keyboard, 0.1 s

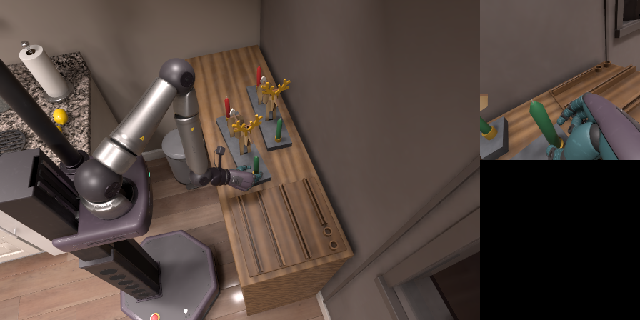R 14 1051 629, 40 63 67, 86 0 -51, 21, tips 15 22 124, 15 72 126, 7 43 74, -10 41 63, -21 39 58. Base. Camera 1142, -3 84 54, 100 4 0

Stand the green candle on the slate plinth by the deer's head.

> a6 r13 s9
